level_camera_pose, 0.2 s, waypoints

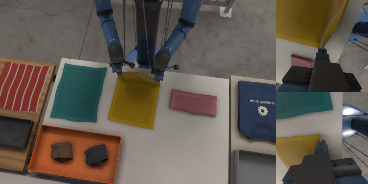R -128 1132 502, -1 100 -9, 14 9 99, 4. L 105 1131 458, -2 100 -9, 14 9 99, 4. Base. Camera 2039, -1 95 32, 100 1 0
R468783376499600491514509599004 L526783364498600491514509599004 B500500500

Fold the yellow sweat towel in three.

R467779370498599488514512598000 L525779358498599487514513598000
